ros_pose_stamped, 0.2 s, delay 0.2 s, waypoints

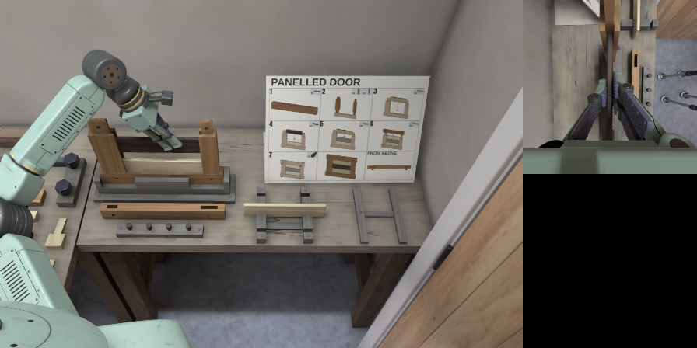R 759 -169 212, -6 -42 -91, -98 18 -2, 8. Base. Camera 2 -228 1078, 58 -13 -81, -18 -98 2
pose: {position: {x: 0.7593, y: -0.1687, z: 0.2119}, orientation: {x: 0.625, y: -0.750, z: 0.146, w: 0.160}}
gripper: {position: 0.0080}
base: {forward: 0.0000, left: 0.0000, turn_left: 0.000}

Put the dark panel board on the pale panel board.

pose: {position: {x: 0.7593, y: -0.1687, z: 0.1819}, orientation: {x: 0.626, y: -0.750, z: 0.145, w: 0.160}}
gripper: {position: 0.0000}
base: {forward: 0.0002, left: -0.0003, turn_left: 0.000}
